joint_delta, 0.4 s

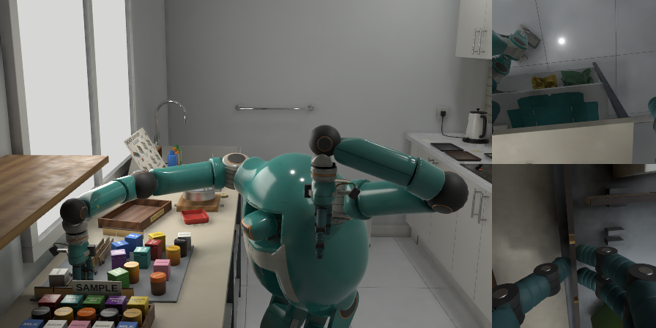R joints 97 43 -68 53 -94 94 -19, 627 -211 38, -6 -4 -100, -65 -76 7, 1, tips 0 -10 146, 12 8 147, -12 8 147. L joints 126 117 -71 130 -53 109 88, 267 359 272, -1 0 -100, 76 65 0, 126, tips 0 75 145, 12 -74 147, -12 -74 147. Torso joints 442. Base. Camera 1132 1156 722, -61 -76 -23, -78 62 0

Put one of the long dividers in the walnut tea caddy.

R503502501501501504501499t500524486i500482491m500483490
